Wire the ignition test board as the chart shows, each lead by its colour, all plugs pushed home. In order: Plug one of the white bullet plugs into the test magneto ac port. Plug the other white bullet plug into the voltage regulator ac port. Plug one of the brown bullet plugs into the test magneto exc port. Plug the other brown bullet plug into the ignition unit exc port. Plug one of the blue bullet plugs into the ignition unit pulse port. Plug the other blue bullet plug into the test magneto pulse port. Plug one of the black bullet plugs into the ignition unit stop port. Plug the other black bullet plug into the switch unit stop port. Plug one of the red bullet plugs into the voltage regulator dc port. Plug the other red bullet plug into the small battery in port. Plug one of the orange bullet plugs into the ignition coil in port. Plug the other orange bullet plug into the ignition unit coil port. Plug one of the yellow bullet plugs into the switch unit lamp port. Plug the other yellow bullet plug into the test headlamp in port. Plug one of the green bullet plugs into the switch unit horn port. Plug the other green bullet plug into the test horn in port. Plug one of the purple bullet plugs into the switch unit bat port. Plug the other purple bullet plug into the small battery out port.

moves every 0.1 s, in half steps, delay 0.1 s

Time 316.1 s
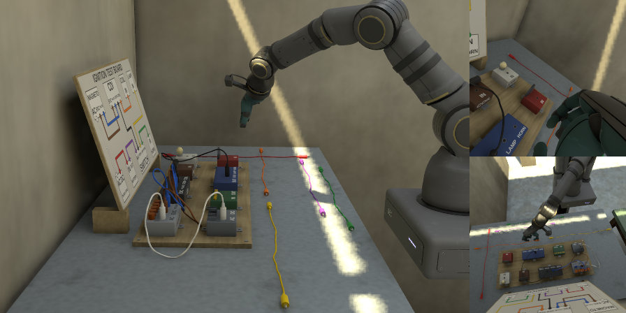C515 R505573598477597501500499600013t514522590i514557592m505537562e572504520

B499490500
R499500502 B498478500
B496466500
B495454500
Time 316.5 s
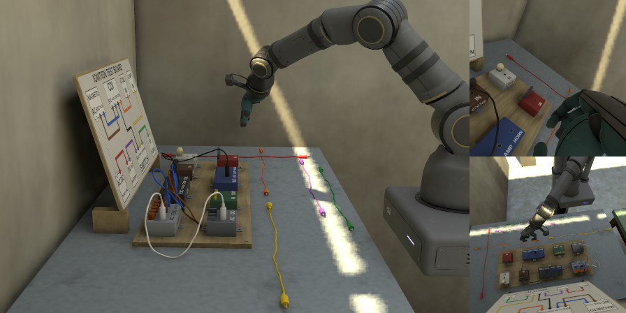C515 R506573603477597501500499600013t514522590i514557592m505537562e572504523

B494445500
B494437500
B493433501
B493429501
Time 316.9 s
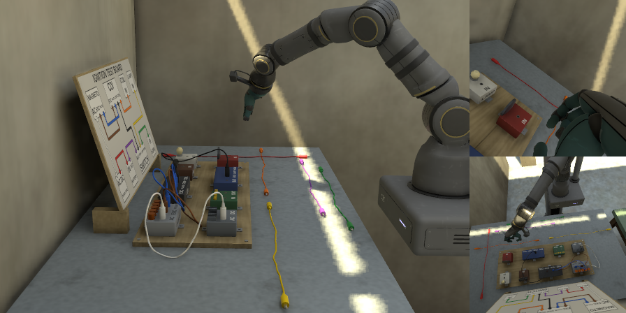C515 R508573626477597501500499600013t514522590i514557592m505537562e575504544

B492428501
B493429500
B493434500
B494440500
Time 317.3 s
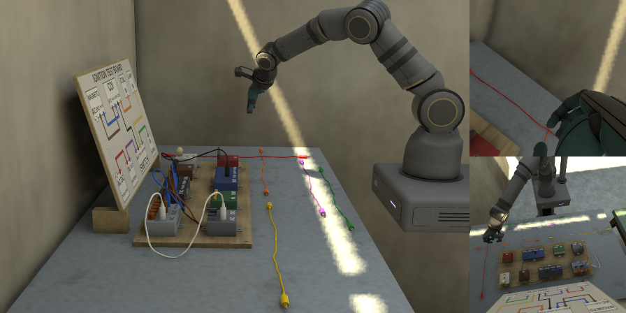C515 R511573654477597501500499600013t514522590i514557592m505537562e578504572

B494447500
B495456500
B497467500
B498480500
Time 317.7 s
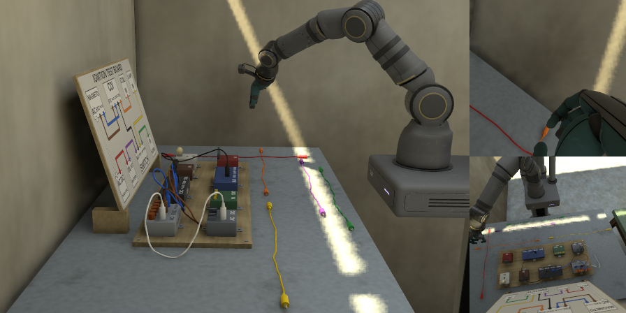C515 R513573675477597501500499600013t514522590i514557592m505537562e580504594

hold
hold
hold
hold
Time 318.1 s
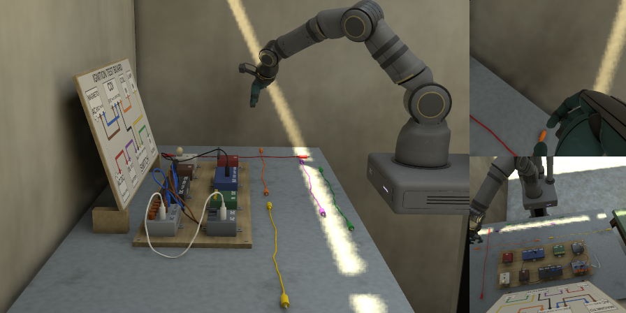C515 R514573677477597501500499600013t514522590i514557592m505537562e581504599

hold
hold
R503500502
R522508507500500493500
R544518513499500483500
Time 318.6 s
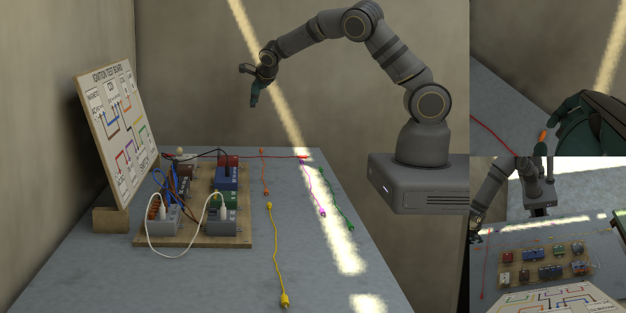C515 R514573678477597501500499600013t514522590i514557592m505537562e581504599

R562526518499500468500
R573532520500502460500
R574534521499502452500
R574534521499502450500
